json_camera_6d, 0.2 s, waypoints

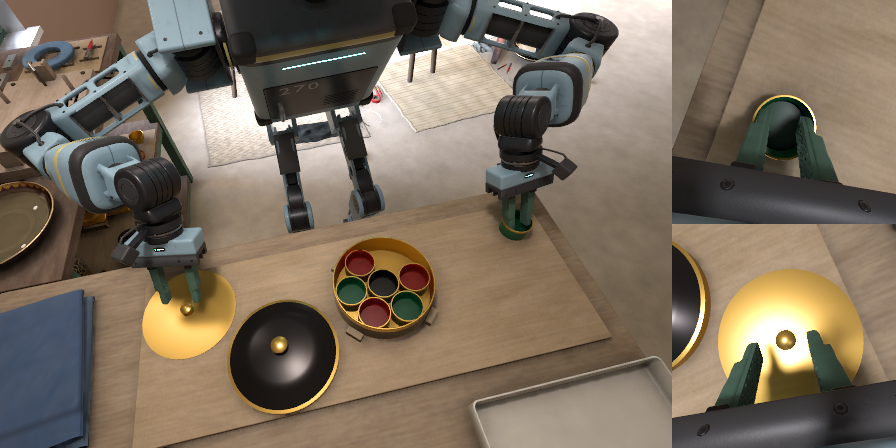R -274 126 671, 6 90 44, -100 5 3, 44. L 357 -6 749, 19 85 49, -94 30 -16, 26. Camera 671, -5 -57 -82
{"right": {"position": [-0.274, 0.126, 0.671], "rotation": [-0.007, 0.438, -0.899, -0.998, 0.051, 0.032], "gripper": 0.044}, "left": {"position": [0.357, -0.006, 0.749], "rotation": [0.280, 0.428, -0.859, -0.940, 0.302, -0.156], "gripper": 0.026}}

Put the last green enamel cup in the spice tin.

{"right": {"position": [-0.274, 0.126, 0.671], "rotation": [0.001, 0.442, -0.897, -0.998, 0.054, 0.026], "gripper": 0.044}, "left": {"position": [0.352, -0.012, 0.741], "rotation": [0.285, 0.431, -0.856, -0.938, 0.309, -0.157], "gripper": 0.030}}
